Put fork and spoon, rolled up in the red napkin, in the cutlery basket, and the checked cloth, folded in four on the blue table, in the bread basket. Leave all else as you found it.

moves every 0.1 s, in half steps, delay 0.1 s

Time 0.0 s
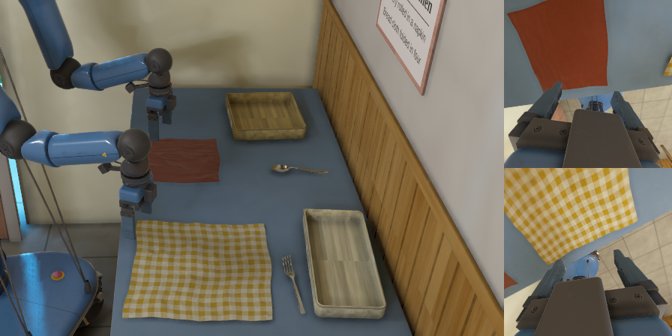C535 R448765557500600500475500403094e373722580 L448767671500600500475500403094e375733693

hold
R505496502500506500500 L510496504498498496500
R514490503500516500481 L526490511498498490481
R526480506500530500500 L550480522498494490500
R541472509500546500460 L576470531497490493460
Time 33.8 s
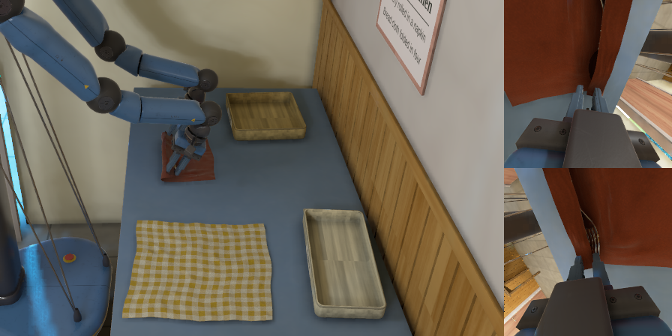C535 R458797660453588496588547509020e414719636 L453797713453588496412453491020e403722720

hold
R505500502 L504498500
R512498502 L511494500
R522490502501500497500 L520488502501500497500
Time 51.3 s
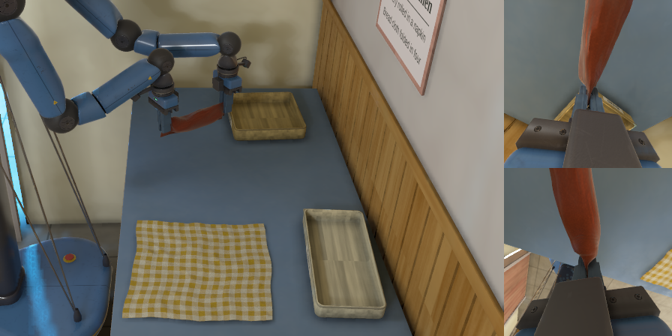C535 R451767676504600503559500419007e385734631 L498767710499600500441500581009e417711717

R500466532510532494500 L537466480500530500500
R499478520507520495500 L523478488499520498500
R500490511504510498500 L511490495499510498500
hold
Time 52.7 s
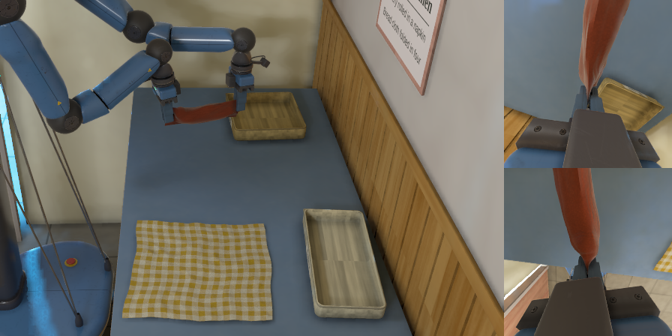C535 R454761676509599507540502409007e390733627 L508761699500600499459501591009e429700708

B516454498
B517449498
B518444497
B520441497
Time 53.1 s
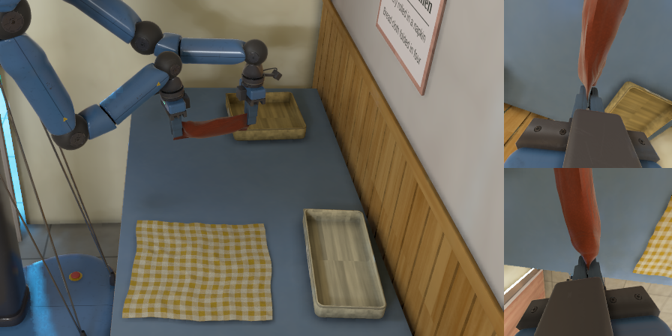C535 R463761655509599507540503408007e398733607 L517761678500600500460500592009e438700688

L500498496 B521438497
B522436497
B522435497
B522435497
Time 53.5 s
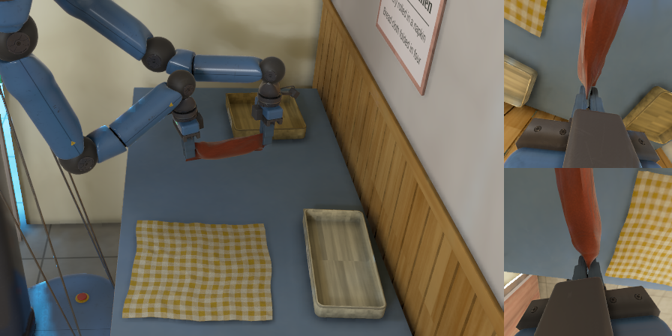C535 R475761627509599507539503408007e409733580 L529761650500600500461500592009e450700660

B522435497
B522436497
B521439497
B519443497
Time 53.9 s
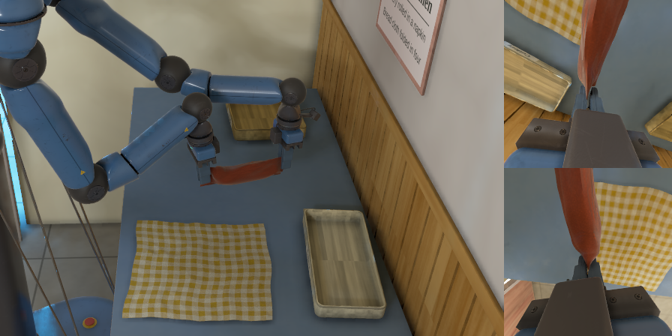C535 R487761598509599507538503408007e421733551 L542761620500600500462500592009e462700631

B518447497
B516452498
B514458498
B512464498
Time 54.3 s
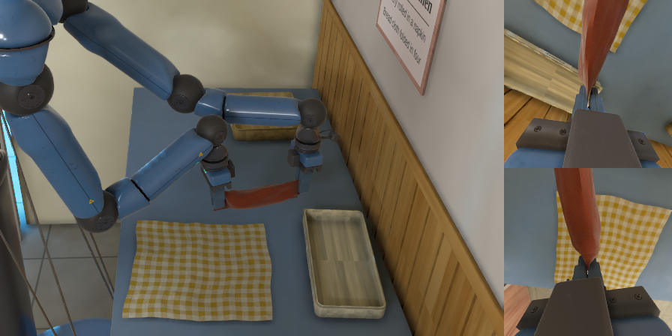C535 R497761573509599507537503407007e431733528 L552761595500600500463500593009e472700607

B510471498
B508478499
B505485500
B502493500
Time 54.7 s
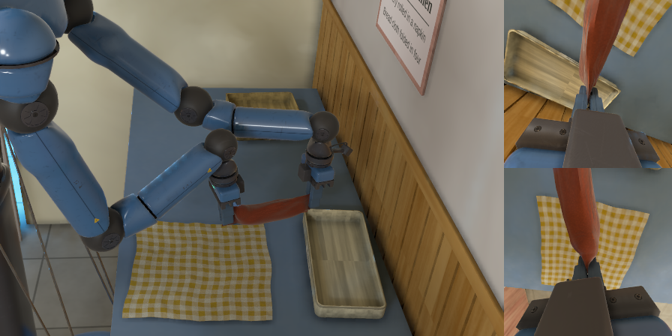C535 R502761559509599507537503407007e436733514 L557761581500600500463500593009e478700594

hold
hold
hold
hold
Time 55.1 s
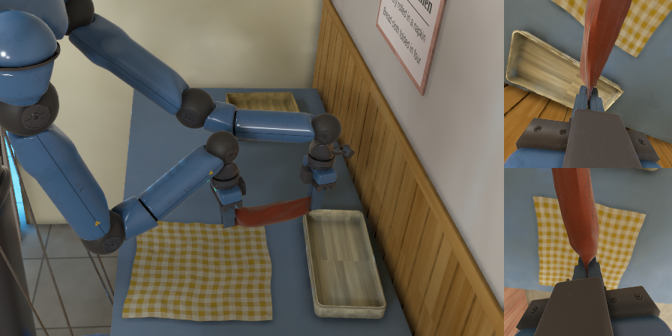C535 R503761558509599507537503407007e436733513 L558761580500600500463500593009e479700592

hold
B500500500
hold
R501498502 L499498503
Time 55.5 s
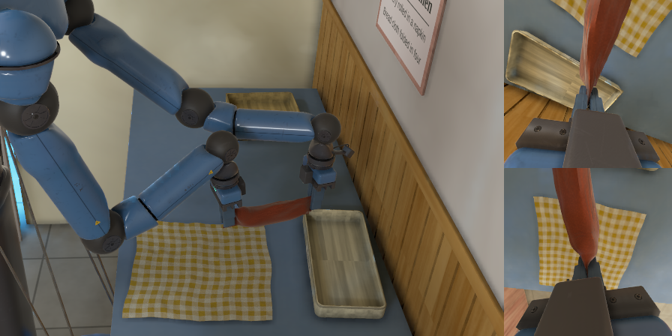C535 R503761558509599507537503407007e436733513 L558761580500600500463500593009e479700592

R512494497497494499500 L506494508497494499500
R530492488495486498500 L514492514497486497500
R552488479492476497500 L526488522495476498500
R571484473488468496500 L536484529494468496500
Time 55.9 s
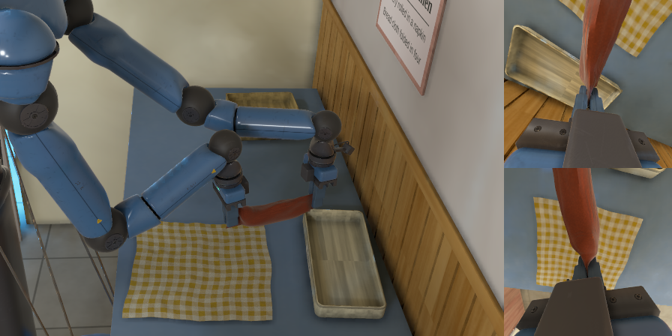C535 R506760557510599505542501409007e439732514 L559760582501600499458502591009e479699593

R583480470483464496500 L542480533493464494500
R587480469482462499500 L541480535491460493500
R587480470483460501500 L533478534490458491500
R588480472483460501500 L528480532492460490500
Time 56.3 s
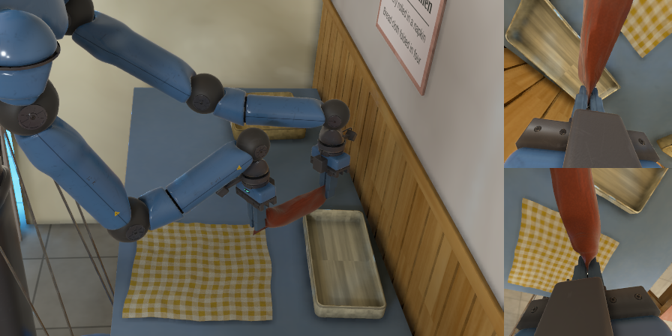C535 R523757551511599497564491424007e451726517 L568756588506600494436509576009e485692598

R589480474487460495500 L527480528492460490500
R590480476492460490500 L528480525494460490500
R591480480494464490500 L529480518494464492500
R591480484495466489500 L530480516494466492500
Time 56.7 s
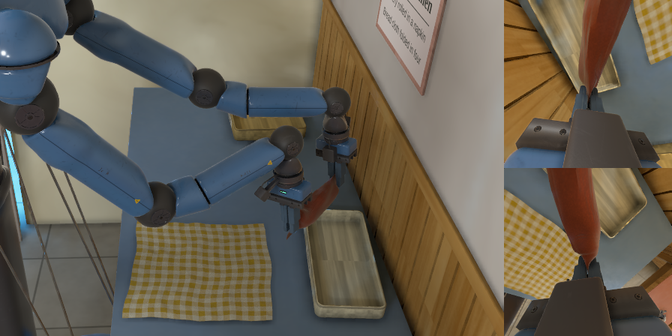C535 R543753545515598491584483448007e465717519 L574752595516598491416518552009e485691602

R591480490497466488500 L532480515496468491500
R593480494497468488500 L529482512498468490500
R593480494499466487500 L526480511498466490500
R591480495499466487500 L523480508498466490500
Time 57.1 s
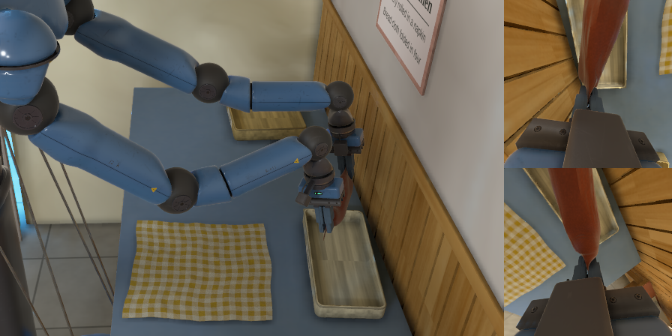C535 R564748542524597492592475471007e476707520 L581748598524597493408525528009e487688603

R587480496500466489500 L521480504500468489500
R579482498500470489500 L517484504498470490500
R558488500501478491500 L512488504499478492500
R537492500500486494500 L508492503500486496500
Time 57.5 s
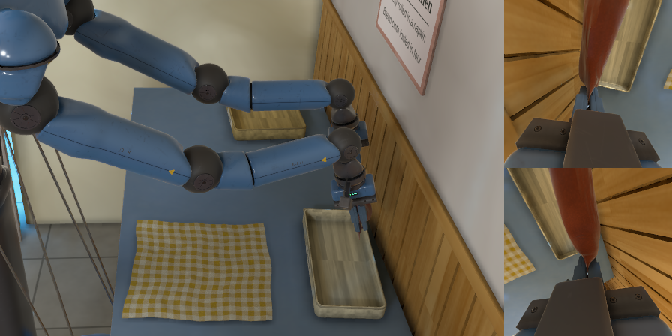C535 R583745541532595499595468495007e488692519 L586745600533595499406533504009e487688602

R516494502 L503496501499494498500
R503498503501498497500
L498498501
hold
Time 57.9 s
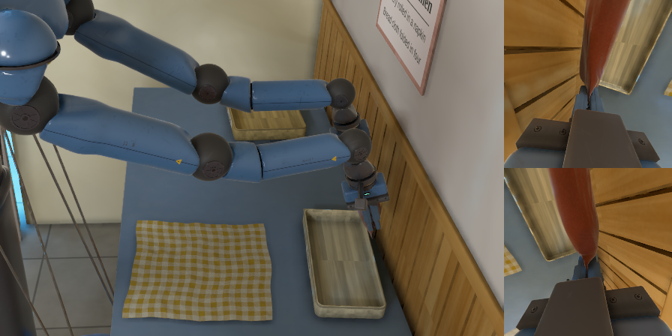C535 R588744541535594501594465502007e491686519 L587744600535594501406535498009e487688601

hold
R500498500
hold
R500504500e502504499 L500504500e500506500
R498518501e500518500 L500518500e500518500
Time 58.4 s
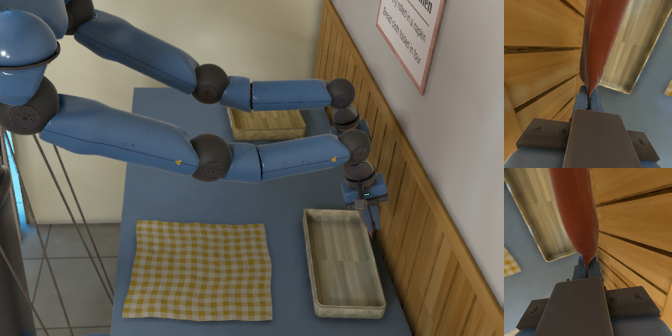C535 R588744541535594501594465502007e491686518 L587744600535594501406535498009e487688602

R498532501e500532500 L500532500e500534500
R500542500e500540500 L500542500e500542500
R500552500e502540499 L500552500e500544500
R500548500e500540500 L500548500e500540500
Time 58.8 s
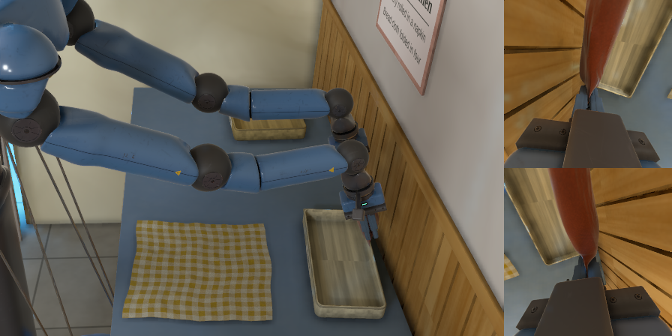C535 R588752541535594501594465502007e491692519 L587752600535594501406535498009e487694602

R500538500e500540500 L497538499e500540500
R497534499e500538500 L497534499e500540500
R497534499e500536500 L497534499e500538500
R498534501e500536500 L500534500e500536500
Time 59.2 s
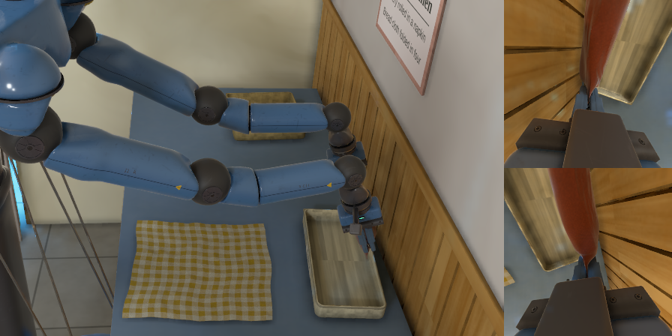C535 R588762541535594501594465502007e491701518 L587762600535594501406535498009e487703601

R500534500e500536500 L500536500e500538500
R500534500e500538500 L500534500e500538500
R500536500e500538500 L500536500e500538500
R498538501e500538500 L500536500e500540500
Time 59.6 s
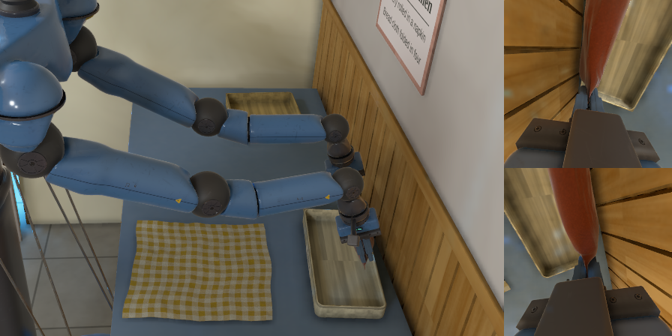C535 R588770541535594501594465502007e491709518 L587770600535594501406535498009e487711601

R498534501e500538500 L498532501e500540500
R500522500e500538500 L498522501e500540500
R500508500e500522500 L500510500e500522500
hold
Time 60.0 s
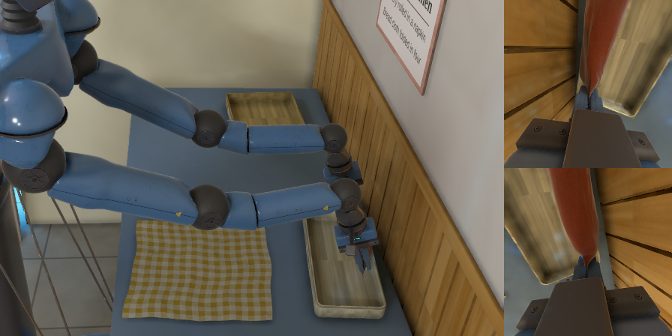C535 R588776541535594501594465502007e491718519 L587776600535594501406535498009e487720602

R497498499
hold
hold
hold
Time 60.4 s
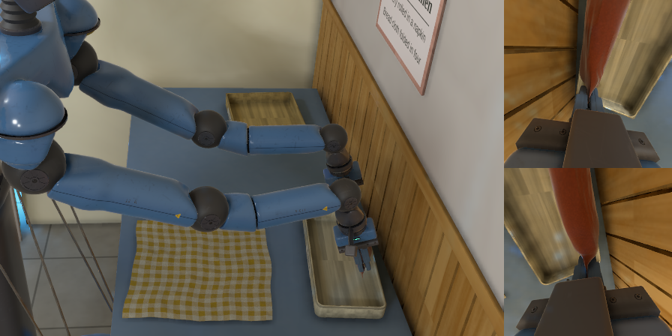C535 R588776541535594501594465502007e491719518 L587776600535594501406535498009e487720602

R503508501499500498500 L500510500501500497500
R505520502500500494500 L503520501500500494500
R508532503501500487500 L507534501498498486500
R508542503501498480500 L510542502500498478500
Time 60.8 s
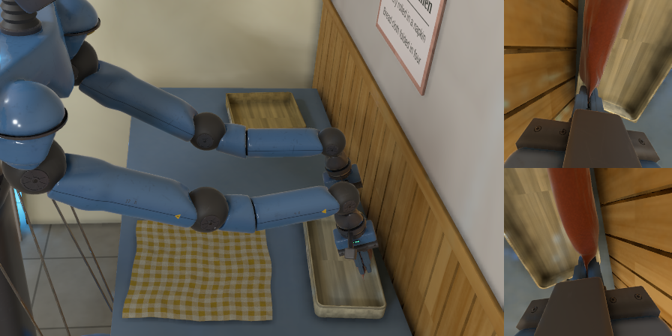C535 R589779541538592501592462501007e490719519 L588779600538592501408538498009e486722602

R505546502501498476500 L504546500501500476500
R500542500500500474500 L500542500502500473500
R491538499500500474500 L491538499500500474500
R485534500502500478500 L484532498499500477500
